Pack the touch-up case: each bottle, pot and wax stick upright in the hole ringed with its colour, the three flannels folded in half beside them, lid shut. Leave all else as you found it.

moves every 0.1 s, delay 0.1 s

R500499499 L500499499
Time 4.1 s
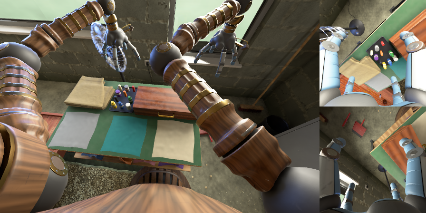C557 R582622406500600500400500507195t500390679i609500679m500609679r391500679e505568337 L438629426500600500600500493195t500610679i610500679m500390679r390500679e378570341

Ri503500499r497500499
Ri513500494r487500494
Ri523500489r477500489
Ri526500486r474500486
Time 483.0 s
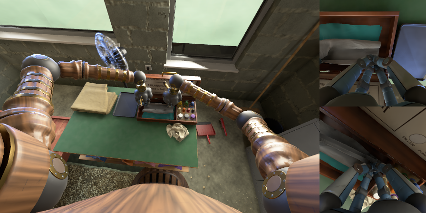C557 R520701381495599509596507473000t500492680i510500681m500511684r490502683e607636313 L473702385505600503424506435000t500511681i512504684m499493682r489501682e385583345

R500490496499499501500 L498491496
R499490495 L499490496499500499500
R499489495499499500500 L499489495
R499489494499499501500e503495502 L498489494499500499500
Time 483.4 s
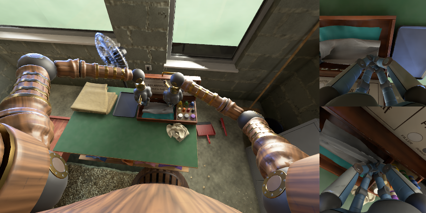C557 R520697380494599508596508475000t500492680i510500681m500511684r490502683e608636312 L472698384506600502424506435000t500511681i512504684m499493682r489501682e383582344

R499489493499499501500 L498489494499500499500
R500489492499499501500 L498488494499500499500
R500488492498498501500 L499488493498500499500e498492500
R499488492496497501500 L498489492497500499500
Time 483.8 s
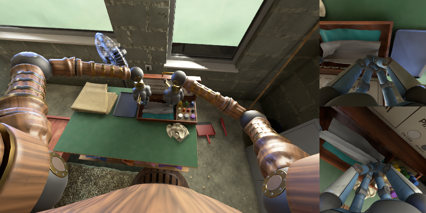C557 R520692377492599506597510477000t500492680i510500681m500511684r490502683e610635312 L472693381508600500425506435000t500511681i512504684m499493682r489501682e380579343

R499488492496497501500 L498488491497500499500
R499487491496496501500 L498487491497500499500
R499487489496496501500 L498487490496500499500
R499489488495496502500 L498488488496500499500
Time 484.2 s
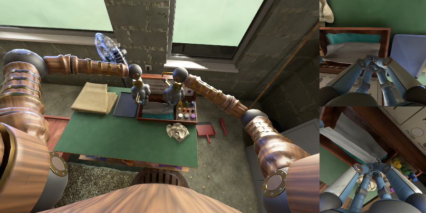C557 R520687373490599500598510482000t500492680i510500681m500511684r490502683e611633313 L472688378509599496425504434000t500511681i512504684m499493682r489501682e378576342

R499492489495496502500e502496503 L498490488496500499500
R499495489496496501500e501496503 L498493488496500499500
R499498488496497501500e500499501 L498496487495500499500
R498499487495497501500 L498498487495500500500
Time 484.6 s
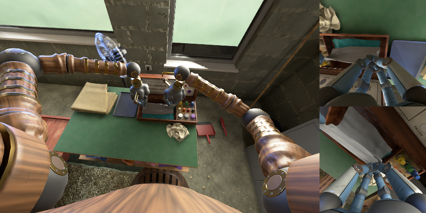C557 R520684368487599493598512487000t500492680i510500681m500511684r490502683e612632313 L471684372511599490425501434000t500511681i512504684m499493682r489501682e376575340

R498500487495497501500 L498500486495500500500
R499501487496497501500 L498501485496500499500e499501499
R499502488496497501500 L498502486496500499500e499502499
R499502489496497501500 L498502488496500500500
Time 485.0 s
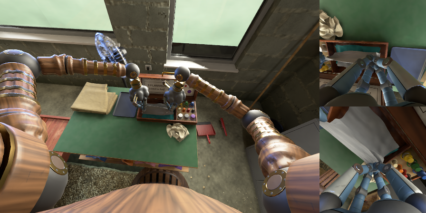C557 R519684362486598486599513491000t500492680i510500681m500511684r490502683e612633312 L471684366511598483425498434000t500511681i511504684m499493682r488501682e374575339

R499502491496497501500 L499503490496500500500
R499503493496498501500 L499503492496500500500
R499505495496499501500 L499504495496500500500
R499506496497499500500 L499506496496500500500
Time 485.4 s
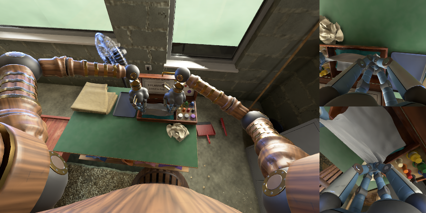C557 R519686359484597480599515493000t500492680i510500681m500511684r490502683e612634311 L470685362511597478425494434000t500511681i511504684m499493682r488501682e374577339

R499506497497499500500 L499506497497500500500
R499506497498499500500 L499505498497500500500
R499503498499499500500 L499503498
hold
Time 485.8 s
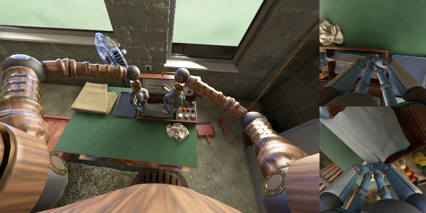C557 R519688358484596476599515494000t500492680i510500681m500511684r490502683e611635311 L470688361511596473425490435000t500511681i511504684m499493682r488501682e375580339

hold
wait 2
R500500502 L499500502
R500500505501501499500 L500500505501500500500
R500501507501502499500 L500501506
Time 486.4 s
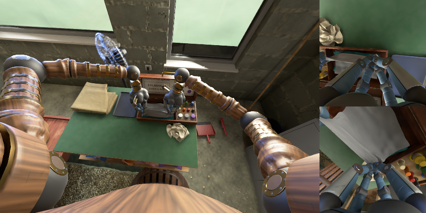C557 R519688359484596476599515494000t500492680i510500681m500511684r490502683e610635311 L470688362511596473425491435000t500511681i511504684m499493682r488501682e376580339

R500501508501502499500 L500501507501500500500
R500501509502501499500e499494506 L500501508
R500502510502501499500 L500502509501500500500
R501502510502502498500 L500502509502500500500
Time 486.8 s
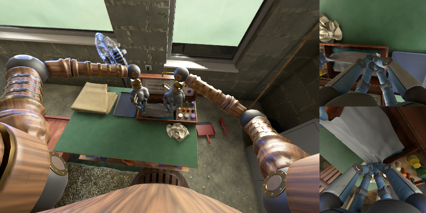C557 R519689363485596478599513493000t500492680i510500681m500511684r490502683e610634313 L471689366511596474425491435000t500511681i511504684m499493682r488501682e377581340

R501502510502502498500 L500502509
R500503510503502499500 L500503509502500500500e506500504
R500504510504503499500 L500504509502500500500e506500504
R500505510504503498500 L500504510503500500500e505501503
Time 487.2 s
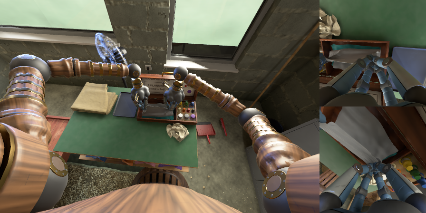C557 R520691368486597482599512490000t500492680i510500681m500511684r490502683e609633314 L471691371511597477425493435000t500511681i511504684m499493682r488501682e379581341

R500505509504503498500 L500505510504500500500
R500506509505503498500 L500506510504500501500
R500506508505503498500 L501506509503500501500
R500506508505503498500 L500507509504500500500
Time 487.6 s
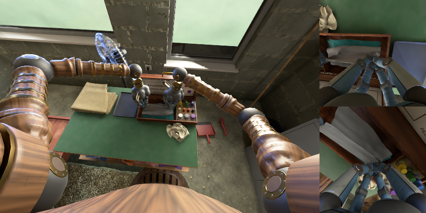C557 R520694373489599489599510486000t500492680i510500681m500511684r490502683e608633315 L472693376510598482425496434000t500511681i511504684m499493682r489501682e381582342

R500506507505503498500 L499508509504500500500
R499506506505503498500 L499507507504500501500
R499506505505503498500 L500507507505500501500
R500507505504503498500e499500501 L500508507505500500500
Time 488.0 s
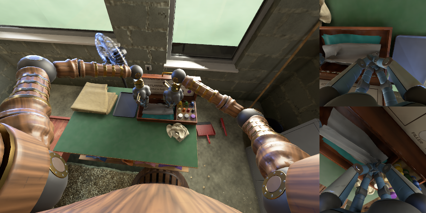C557 R520697377491600496598508482000t500492680i510500681m500511684r490502683e607634314 L472697380509599487425499434000t500511681i512504684m499493682r489501682e382583343

R500507505504503498500e499500502 L500508506505500500500
R500507505504502498500e499501500 L500507505505500501500
R500507504504502499500e498502499 L500507504504500501500
R500507504504502499500 L499507503503500500500
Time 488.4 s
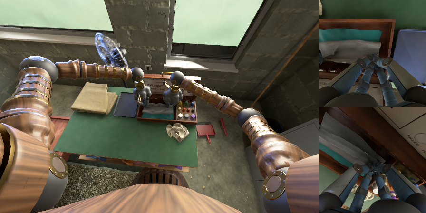C557 R520700379494600502597507479000t500492680i510500681m500511684r490502683e607634314 L472700383509599494425503434000t500511681i512504684m499493682r489501682e383584343

R499507503503502499500 L499507503503500500500
R499507503503502499500 L499506503503500500500e503499502
R500506502503501499500 L499505502503500501500e505500503
R500503501
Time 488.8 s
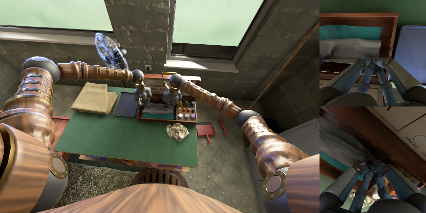C557 R520704382495600506597506476000t500492680i510500681m500511684r490502683e606636313 L472704385508600498425505434000t500511681i512504684m499493682r489501682e384585344

hold
hold
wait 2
R499501498500500498500 L499502499
R499504498499500496500 L499504498
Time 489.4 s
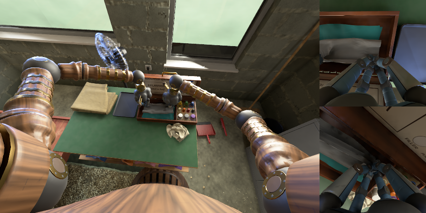C557 R520704382495600507597506477000t500492680i510500681m500511684r490502683e606636313 L472704385508600499425505434000t500511681i512504684m499493682r489501682e384585344

R498505498499500495500 L499505497500500501500
R498504497499499495500 L499505496
R498504496498499495500 L499505495500500501500
R497504495498499494500 L499505495501500502500
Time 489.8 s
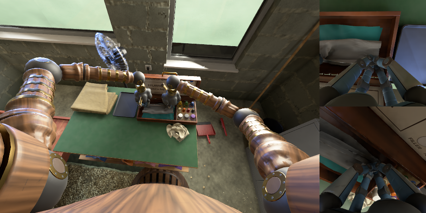C557 R520706381501600506597500477000t500492680i510500681m500511684r490502683e603635316 L472706385507600499425504434000t500511681i512504684m499493682r489501682e385587344

R498503495499499495500 L499504495
R498502496499500496500 L499503495500500501500
hold
R500500499500500499500
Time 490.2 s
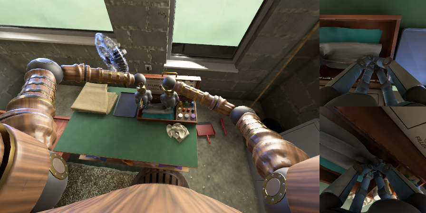C557 R519708379508600503597493478000t500492680i510500681m500511684r490502683e599634319 L472708383505600500425503434000t500511681i512504684m499493682r489501682e386587344

hold
hold
R499499500 L499498500
R499498502501500500500 L499497502
R500497503e502496503 L499497503
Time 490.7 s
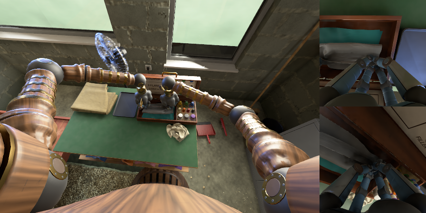C557 R519708379509600503597492479000t500492680i510500681m500511684r490502683e599634319 L472708383505600499425503434000t500511681i512504684m499493682r489501682e386587344

R501497503501500501500e502496503 L500497503
R500497504501500501500 L500497504
R500498504 L500497505
R500498504501500500500 L499498505
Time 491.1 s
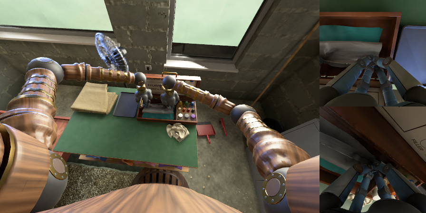C557 R520707381508600505597494479000t500492680i510500681m500511684r490502683e600633319 L473707385505600499425503434000t500511681i512504684m499493682r489501682e387587345

R500498504502500500500 L499499504
R500499503 L499499503e505499503
R500499502 L499499503e505499503
R499499501 Le503499502
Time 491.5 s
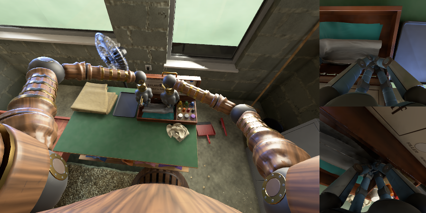C557 R520706384507600506598494479000t500492680i510500681m500511684r490502683e600632320 L473706387505600499425503434000t500511681i512504684m499493682r489501682e388586345

hold
L499499499
hold
hold
hold
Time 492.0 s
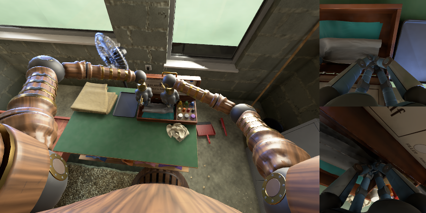C557 R520706384507600506598494479000t500492680i510500681m500511684r490502683e600632320 L473706388505600499425503434000t500511681i512504684m499493682r489501682e388586346

R500500499t500524484i465500474m500459472r539498472 Lt500473481i460496472m501538474r538499472
Rt500512491i480500485m500475483r523498483 Lt500485489i476496484m501519488r522499484
R500500500t500496499i499500496m500499495r502498494 Lt500500496i497496493m501498497r502499495
Rt500491500i506500498m500505495r491498498 Lt500507500i508496499m501490499r496499498
Rt500492500i506500499m501506495r492497497 Lt500505499i507496498m501486499r496500498
Rt500494500m501505495r496497496 Lt500504499i503496496m500490496r497500498
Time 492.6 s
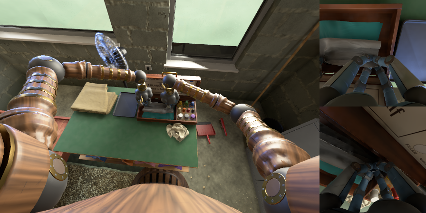C557 R520706384507600506598494479006t500488679i513499679m499514682r486502681e600632320 L473706388505600499425503434004t500513679i515502681m500489681r486500680e388586346

Rt500499500m501503498r499499498 Li500499497m500496498r498500500
Ri500500501m500500501r501500500 Lt500499500i498500499m500502499
Rt500497500i503500500m500503501r497500501 Lt500503501i503501501m500499501r496500501
Rt500497500i503500500m500502501 L500499499m500499500
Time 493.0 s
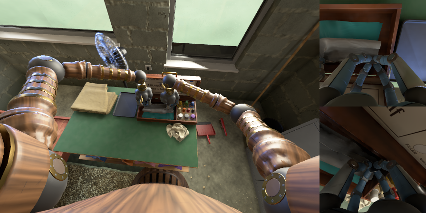C557 R520706384507600506597494479015t500483679i517500679m500518678r483500678e600632320 L473706388505600499425503434015t500517678i517499679m500481679r483500679e388585346

Lt500503500
Li501500500
R500498499501500500500t500498500i503500500m500503500r498500500 L499499499t500502500i502500500m500497500r497500500
Lt500502500r498500500
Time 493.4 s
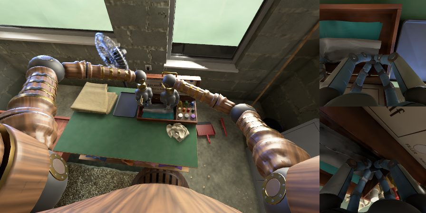C557 R520706384507600506597494479019t500480679i519500679m500519678r480500679e600632320 L473706388505600499425503434019t500519679i520500679m500481679r480500679e388585346

R499498499501500500500 L499498500m500498500
hold
R499498499502500500500 L499498499
R499497499 L500497499501500500500
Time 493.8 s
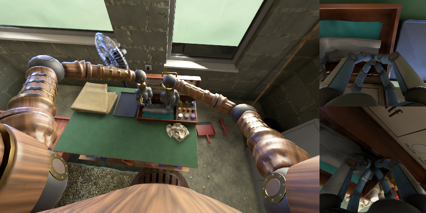C557 R520706384507599508597494478024t500479679i522500678m500522678r479500679e600632320 L473705388505600499425503434023t500521679i521500679m500478679r479500679e388585346

R500496500502500499500 L500496500502500500500
R500495501503500499500 L499495501502500500500
R499493500504500500500 L499493501502500500500
R500491500505500501500 L500491500503500499500
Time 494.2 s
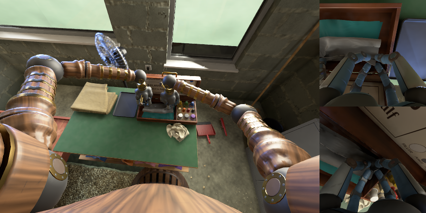C557 R520704385508599511597494478024t500479679i522500678m500522678r479500679e601632319 L473704388504600501425504434023t500521679i521500679m500478679r479500679e387584346

R501490500506500502500e505508489 L500489500504500499500
R500488499507499502500e504512486 L499488499504501500500
R499487498507498501500e505508489 L500487499504500500500
R499487497506497501500e507502494 L500487497505500499500
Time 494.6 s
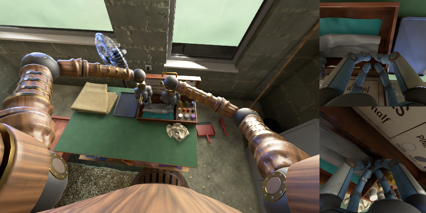C557 R520700385505598520598499479024t500479679i522500678m500522678r479500679e604636315 L473700389505600507424508435023t500521679i521500679m500478679r479500679e385581345

R500488495504495501500 L499487495505500499500
R500488493503494500500 L499488492504500500500
R499490492502493499500 L499490491504500500500
R499493492500493499500 L499493492503500500500
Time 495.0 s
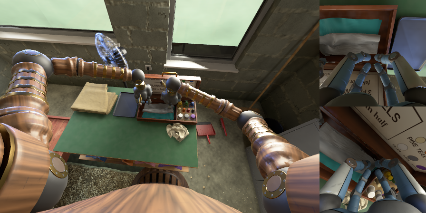C557 R520694384503596527599501486024t500479679i522500678m500522678r479500679e608636312 L473694388506599514425513436023t500521679i521500679m500478679r479500679e382578344

R499496494499495499500 L498496494502500500500
R499498497
hold
hold
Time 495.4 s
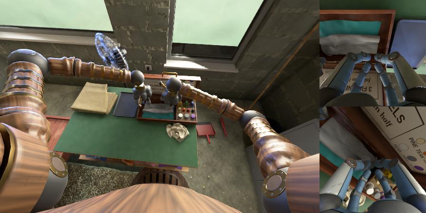C557 R520693382502596527600500493024t500479679i522500678m500522678r479500679e609635312 L472692386506598517425515436023t500521679i521500679m500478679r479500679e380577343

hold
hold
R499499498t500501499i499500499m500499499r502500499 L500499498499500499500t500499500i499500500m500501500r501500500
R499499497499500501500t500505498i494500497m500494497r506500497 L501500497t500498500i498500500m500502500r502500500
R499500497498500502500t500500501i500500501m500500501r500501500 L501501497499500499500t500497499i495500498m500505498r505500498
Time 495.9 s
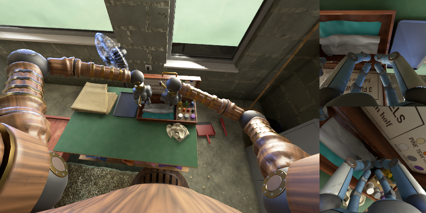C557 R520693382502596527600500493022t500479678i521500678m500521678r479500678e609635312 L473692385506599516425515436023t500521679i521500679m500479679r479500679e380577343

R499501497497499502500t500504498i494500497m500494497r506500497 L501501496498500499500t500498500i497500500m500502500r502500500
R498502496497499502500t500500501i502500502m500502502r498500502 L501502496498500499500t500497499i496500498m500503498r504500498
R497503495497500502500t500503500i497500501m500498501r502500501 L502503495498501499500t500494497i491500496m500508496r509500496
R497505494497500502500i499500502r500500502e500501500 L503504494498501499500t500498500i498500500m500503500r502500500e504502502
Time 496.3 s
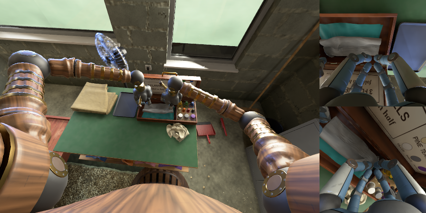C557 R519693380498597523600503494017t500482678i518500677m500519677r482500677e609636311 L474693384508599513425514436016t500518678i517500678m500482678r483500678e380578342

R497505494497499502500t500504501i496500501m500497501r503500501 L503506493498500499500t500497498i494500497m500505498r505500498e504503502
R496506494496499502500i496500500m500495500r504500500 L503507493498500499500t500502502i503500503m500496503r497500503
R495507493496500503500t500505498i492500496m500492496r508500496 L504507492497500499500t500498501i499500502m500501502r501500502
R495508493496500503500t500502500i497500500m500498500r502500500 L504509491497500498500t500499502r501500502
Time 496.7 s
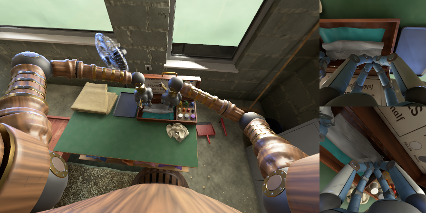C557 R518696378495598517600506494010t500486679i515500679m500516679r485500679e609636311 L475696381509599510424513436011t500515678i514500678m500485677r486500678e381579343

R495508493496499503500t500503499i497500499m500497499r503500499 L504510491497500498500t500496501i496500501m500504501r504500501
R493511492496499503500t500503498i496500498m500496498r504500498 L504512491496500499500t500495500i494500500m500505500r505500500
R493515492496500502500t500504500i497500500m500497501r503500501 L505515490496500499500t500495500i494500500m500506500r506500500
R495516494496500502500i496500501m500497501r503500501 L504516492496500499500t500494499i494500499m500507499r507500499
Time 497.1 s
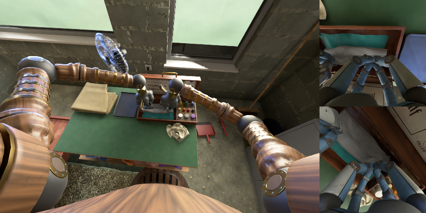C557 R515701375490599511599511494005t500488678i512500678m500513678r488500677e608639308 L478702377511599504425511435006t500512680i512500680m500487680r488500680e382584343

R496515496497500502500t500504501m500497501e497503499 L502515496496500500500t500497498i494500497m500505497r505500497e508510503
R498513497498500501500t500506499i494500499m500494499r506500499 L500514498t500493497i490500495m500509495r509500495e508508503
R500511498498500500500t500504498i495500498m500496498r504500498 L499511499499500500500t500489495i484500492m500514492r515500492e504506501
R499506499t500506497i491500496m500492496r508500496 L499506499t500481489i472500482m500527483r527500483
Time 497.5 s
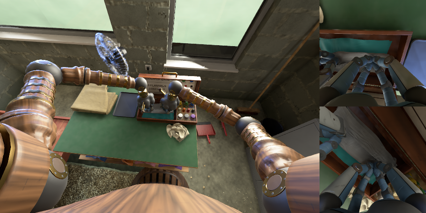C557 R514708373488599507599512494003t500489681i512501681m500512681r488501680e606641307 L479708375511599499425508435003t500511680i511500681m500488680r489500680e385588343

R499501499t500510494i486499492m500486492r514499492 Lt500474482i461500471m500537473r538500472
Rt500519489i473499483m500474484r526499484 L499500498t500474481i461501470m500538471r538501471
Rt500527482i463499472m500463473r536499473 Lm500537472
Rt500527482i463500472m500464473r536500473 Lt500475483i462501471
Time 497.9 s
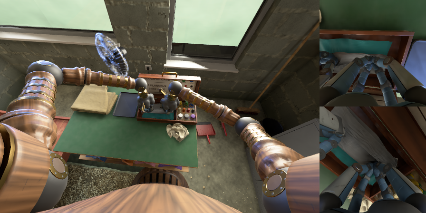C557 R514709373488599506599512493000t500491680i510500680m500511680r490500679e606642307 L479709375511599499425508435000t500509679i509499680m500489680r491499680e385589343

Rt500526482m500464473
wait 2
R499501499499500500500t500521487i470499479m500471480r528499480 L499501499
R499503498t500514491i479500486m499480487r519500487 L499502498
R499502497498500500500i479500486 L499502497499500500500
R499501496497500500500t500523484i468500476m499468477r531500477 L499500495498500500500
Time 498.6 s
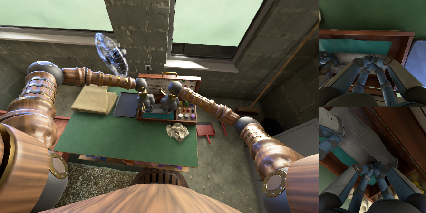C557 R514709373488599505599512493000t500491680i510500680m500510679r490500679e606642307 L479710375511599499425508435000t500509679i509499680m500489680r491499680e385590343

R499500495497500500500t500526482i463499472m500464473r536500473 L499500494498500500500
R499500494497500500500 L499500494498500500500
R499499494497500500500 L499500494498500500500
R499499494497500500500 L499500494498500500500
